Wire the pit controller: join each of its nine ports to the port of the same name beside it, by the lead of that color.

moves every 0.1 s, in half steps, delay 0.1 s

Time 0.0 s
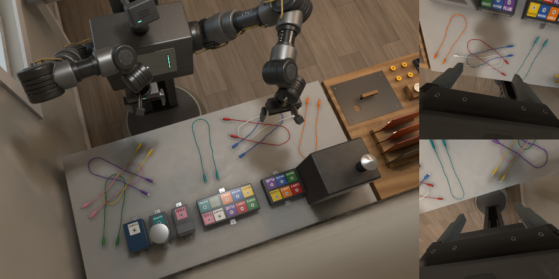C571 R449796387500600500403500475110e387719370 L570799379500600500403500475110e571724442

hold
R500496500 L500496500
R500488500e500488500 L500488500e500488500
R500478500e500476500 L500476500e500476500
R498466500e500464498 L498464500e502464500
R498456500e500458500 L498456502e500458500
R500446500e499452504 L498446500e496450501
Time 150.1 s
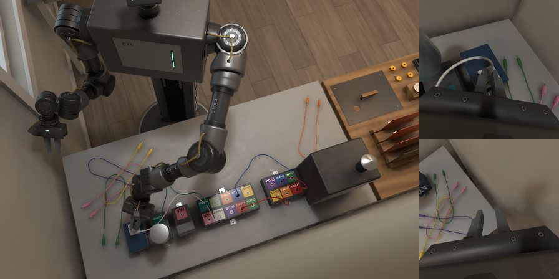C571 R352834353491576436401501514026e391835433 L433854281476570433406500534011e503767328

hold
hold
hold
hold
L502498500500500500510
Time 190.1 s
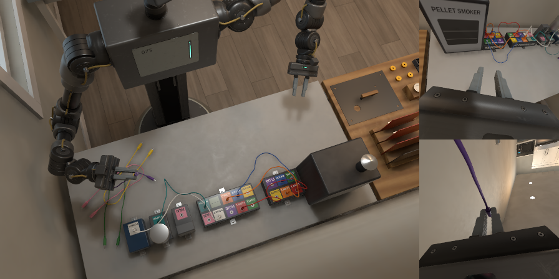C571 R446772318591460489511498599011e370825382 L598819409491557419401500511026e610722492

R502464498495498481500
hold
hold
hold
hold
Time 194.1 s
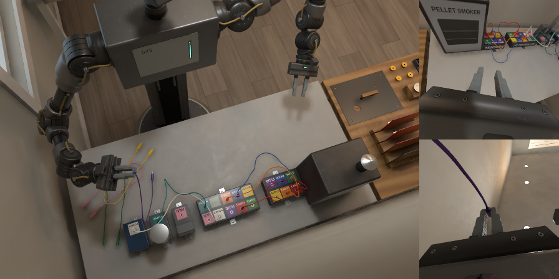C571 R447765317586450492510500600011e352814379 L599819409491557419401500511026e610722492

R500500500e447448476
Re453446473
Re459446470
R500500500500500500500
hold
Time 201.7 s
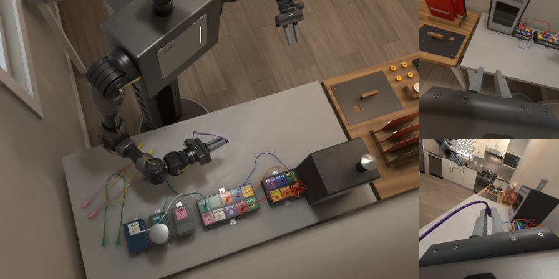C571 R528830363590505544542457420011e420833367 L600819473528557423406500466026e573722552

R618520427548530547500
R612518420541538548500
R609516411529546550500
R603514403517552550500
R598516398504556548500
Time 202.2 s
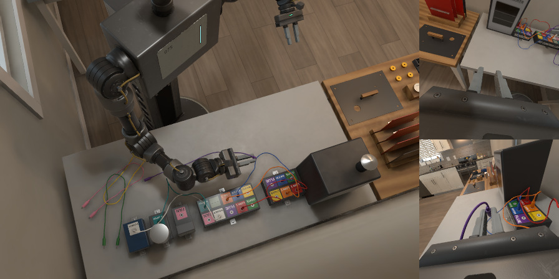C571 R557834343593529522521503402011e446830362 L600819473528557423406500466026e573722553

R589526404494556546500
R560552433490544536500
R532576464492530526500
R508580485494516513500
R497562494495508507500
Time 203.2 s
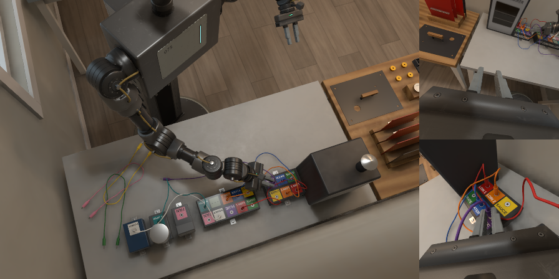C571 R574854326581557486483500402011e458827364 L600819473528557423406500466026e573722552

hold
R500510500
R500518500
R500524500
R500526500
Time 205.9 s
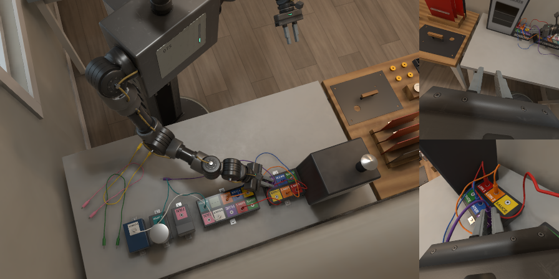C571 R574857326583554485482500402011e458827364 L599819474528557423406500466026e573722552

R500496500
R500496500501500504500
hold
hold
hold
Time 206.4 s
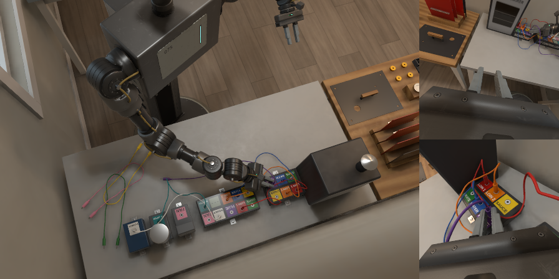C571 R574857326580558486482500402011e458827364 L600819473528557423406500466026e573722553

R498498500500500498510
R500498500500500498515
hold
R498502500
hold
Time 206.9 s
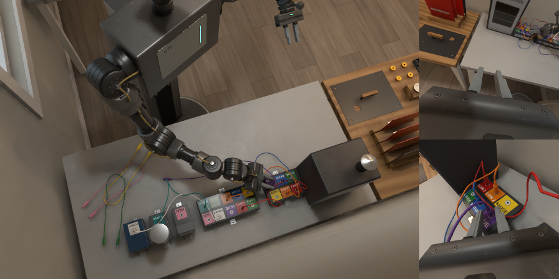C571 R574856326581557486482500402026e458827364 L600819473528557423406500466026e573722553

R496500499
R480486503
R461468507
R445436509500502500500
R436412507500506502500e469514521
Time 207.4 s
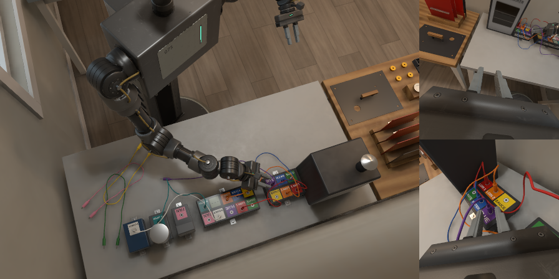C571 R567850327581557485482500402026e453829365 L600819473528557423406499466026e573722553

R415412500500510502500
R395434489500516502500
R375464479502520502500
R365484472502524502500
R357496469501524504500
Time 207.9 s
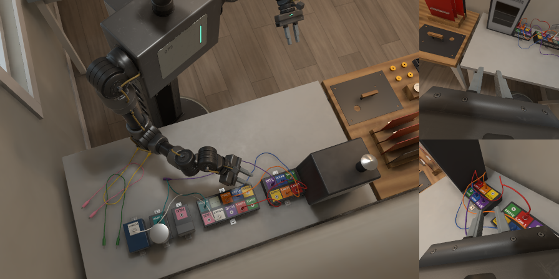C571 R541836325577558475468501405026e439833372 L600819473528557423406499466026e573722553

R357500471501524504500
R359498471500524502500
R361498471500524500500
R359500471500524500500e385488513
R359500471500524500500e383482518
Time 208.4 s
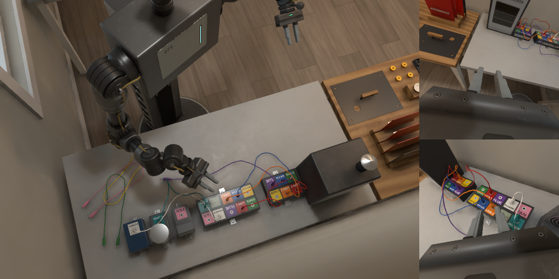C571 R509835318570559461451500413026e418834374 L600819473528557423406499466026e573722553

R359498471500524500500e385474527
R359498471500524500500e387468537
R361498471500524498500e395464548
R361498469498526498500e402460557
R365498470498524498500e413456563
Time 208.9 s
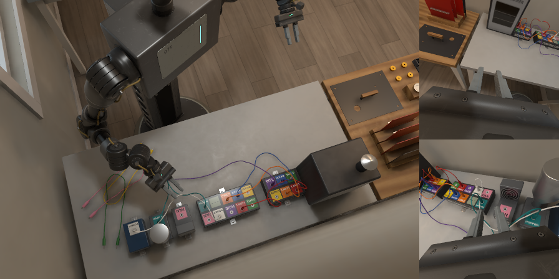C571 R470835311560559446433501426026e384825384 L600819473528557423406500466026e573722553

R372498473498522498500e427456563
R399498478498518498500e452466553
R433498485498514498500e472478537
R466498492e489490520
hold
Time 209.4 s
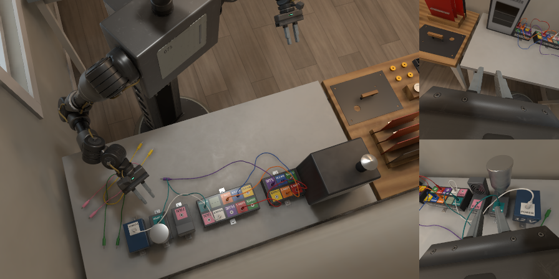C571 R448834306553557437423500436026e372817395 L600819473528557423406500466026e573722553

hold
hold
hold
hold
R500502502
hold
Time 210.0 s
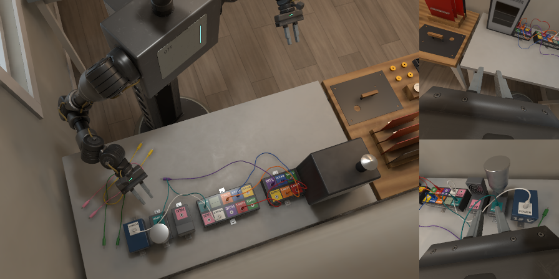C571 R448834306553557437423500436026e372817396 L600819473528557423406500466026e573722553

hold
hold
B500500497
B500500486
B500500469
L501500496 B500500453
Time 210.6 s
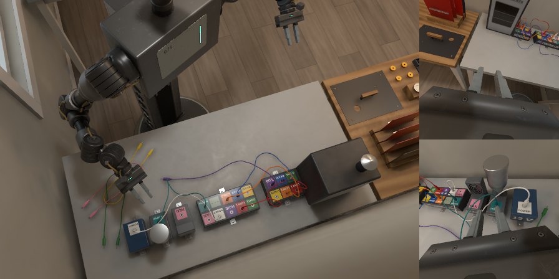C571 R445834307551557436422500438026e371817400 L600819470526557422405500468026e578722548

R498502498 B500500442
B500500434
R498500500 B500500429
B500500427
B500500431
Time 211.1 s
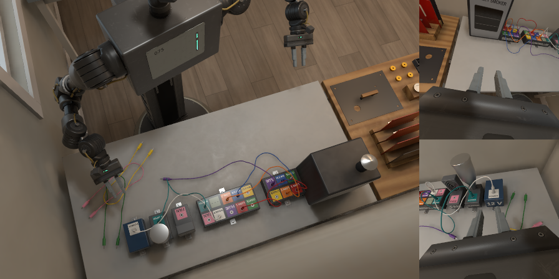C571 R414835314535557426410500457026e363817423 L603819437507557418400500491026e599722517

B500500437
B500500448
B500500461
B500500477
R502500500
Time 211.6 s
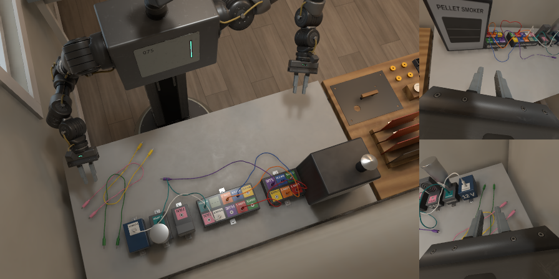C571 R391835325521557421403500475026e361817438 L599819411492557418400500509026e609722494

L501500504
R502500500
hold
hold
hold
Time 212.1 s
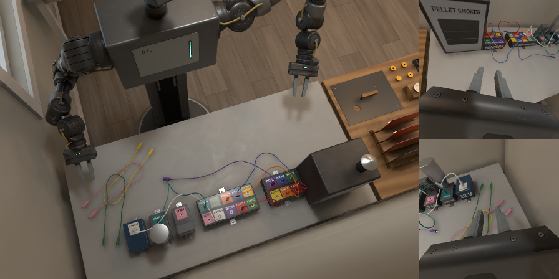C571 R389835326520557420403500476026e361817440 L599819409491557419401500510026e610722492

L482504489502512488500
L459510474502528473500
L430518457503548457500
L411524444503562447500
L398528436500572439500
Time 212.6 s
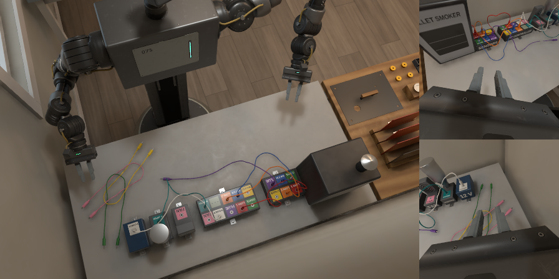C571 R389835326520557420403500476026e361817440 L589822404485561422408520533026e612725490

L394528435498578440500
L392526435494580440500
L394524435492582442500
L393526433489582445500
L393526431485584450500
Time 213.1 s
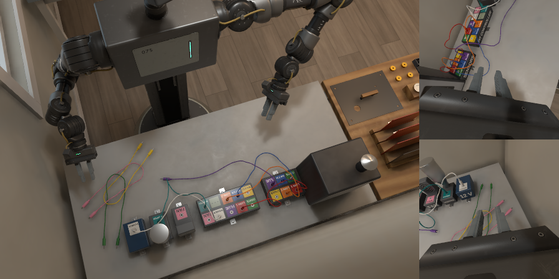C571 R389835326520557420403500476026e361817440 L560829386468570436475559577026e620748470

L389526431482584452500e507596371
L389526433480586455500e496586355
L389526433479586457500e484576345
L389526433475586462500e467568341
L387526434472586464500e455558343
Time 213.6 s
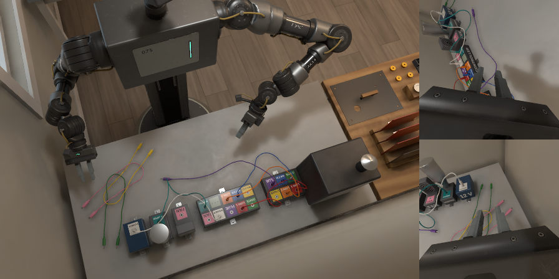C571 R389835326520557420403500476026e361817440 L532836369454575452553567553026e618769434

L386526436470588467500e441548344
L386526436469588471500e433536353
L386526438467588475500e424530365
L386526440464586478500e416526376
L386526440461588482500e409518383
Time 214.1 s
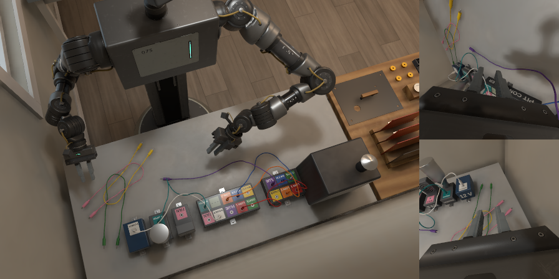C571 R389835326520557420403500476026e361817440 L504843353442576470582554479026e600779399

L384526440457588485500e404510390
L386526440456588489500e398502398
L389526442454586494500
L395530445455586495500
L418542457453582500500
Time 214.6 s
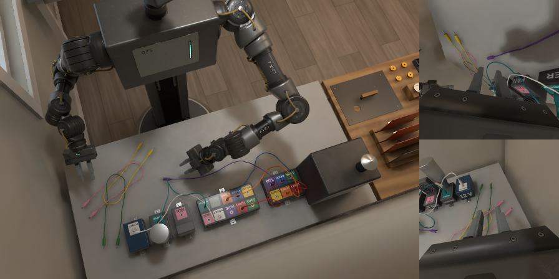C571 R389835326520557420403500476026e361817440 L475850338433574490542526413026e574780374

L443552473456576503500
L472556489464560504500
L491546497472542505500
L502528500484522503500
hold
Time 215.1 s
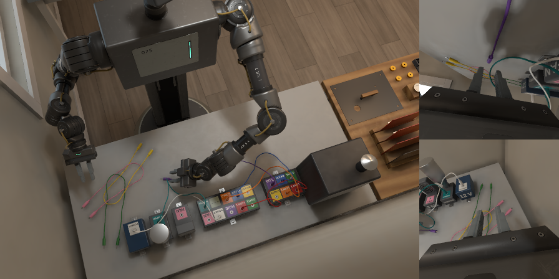C571 R389835326520557420403500476026e361817440 L467861335429571502498501400026e560781368

hold
hold
L484520501500502500500
L472540501500504500500
L468548501
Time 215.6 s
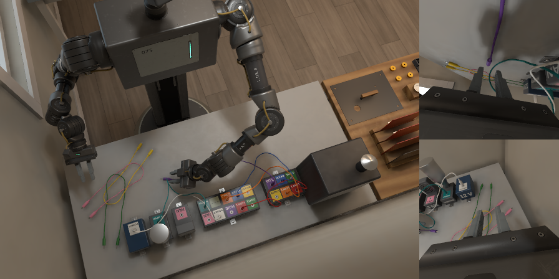C571 R389835326520557420403500476026e361817440 L465865335429571503495500400026e556784367

L478538500
L488524502
L496508501500500500500
L502502500
L502502500500500500474
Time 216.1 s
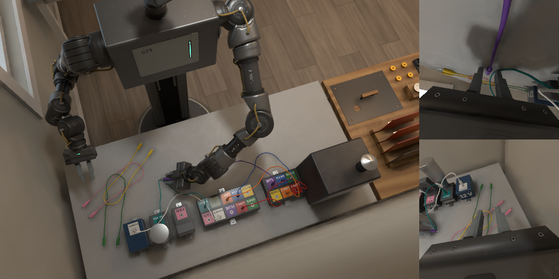C571 R389835326520557420403500476026e361817440 L461870335429570504494500400026e551787368

hold
hold
hold
L502502502502500498500
hold
